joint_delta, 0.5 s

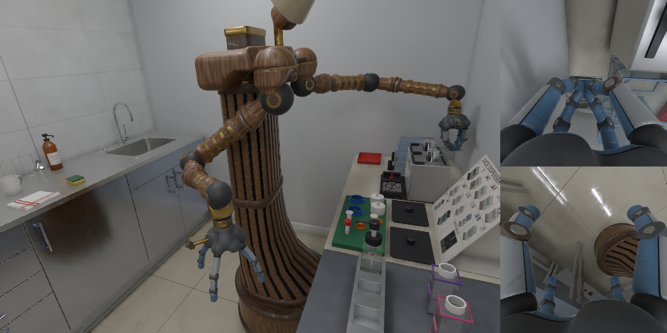R joints -6 -58 71 129 54 -97 -131, 3 -616 57, 0 0 -100, 0 100 0, 195, tips 0 -110 179, 109 0 179, 0 109 179, -109 0 179. L joints 48 86 -98 68 -93 75 -117, 840 445 175, 12 0 -99, -73 -68 -8, 3, tips 0 11 177, 11 1 177, -2 -12 177, -12 -1 177. Torso joints 363. Base. Camera 383 -1243 695, -37 86 -36, 93 36 -9

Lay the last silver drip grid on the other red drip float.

R500500500500500500501500t500500500i500500500m500500500r500500500 L604557515721515533610497t500484490i475497482m503526482r525506483 B500500500
